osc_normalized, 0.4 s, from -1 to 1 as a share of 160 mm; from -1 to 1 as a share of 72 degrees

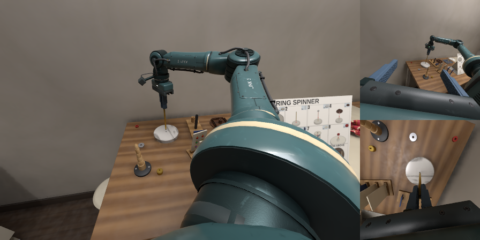R 459 -467 1048, -1 0 -100, 96 -28 -1, 7. L 413 188 1266, 27 -95 -14, -96 -27 -3, 110. Base. Head -55 35. Camera 81 -72 1336, 48 -67 -57, -81 -58 0

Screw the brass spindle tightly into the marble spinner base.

[-0.003, -0.001, -0.044, 0.000, 0.000, 0.000, 1.00, 0.000, 0.000, 0.000, 0.000, 0.000, 0.000, -1.00, 0.000, 0.000, 0.000, 0.000, 0.000]
